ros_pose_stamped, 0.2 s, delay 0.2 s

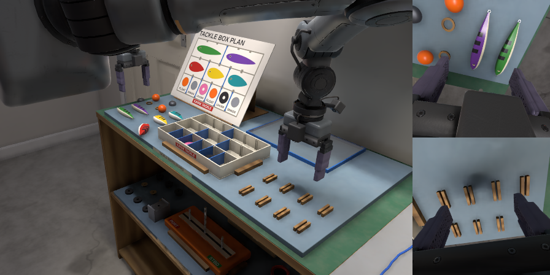R 447 -298 97, 0 0 -100, 1 -100 0, 93. L 399 416 116, 0 -4 -100, -100 -10 1, 94. Base. Camera -153 -692 510, 56 70 -45, 78 -62 1
right_pose: {position: {x: 0.4472, y: -0.2977, z: 0.0974}, orientation: {x: -1.000, y: -0.004, z: 0.000, w: 0.001}}
right_gripper: {position: 0.0925}
left_pose: {position: {x: 0.3987, y: 0.4157, z: 0.1164}, orientation: {x: 0.740, y: -0.672, z: 0.013, w: 0.017}}
left_gripper: {position: 0.0940}
base: {forward: 0.0000, left: 0.0000, turn_left: 0.000}

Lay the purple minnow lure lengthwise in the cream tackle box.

right_pose: {position: {x: 0.4470, y: -0.2975, z: 0.0974}, orientation: {x: -1.000, y: -0.004, z: 0.000, w: 0.001}}
left_pose: {position: {x: 0.4037, y: 0.4164, z: 0.1174}, orientation: {x: 0.709, y: -0.705, z: 0.000, w: 0.001}}
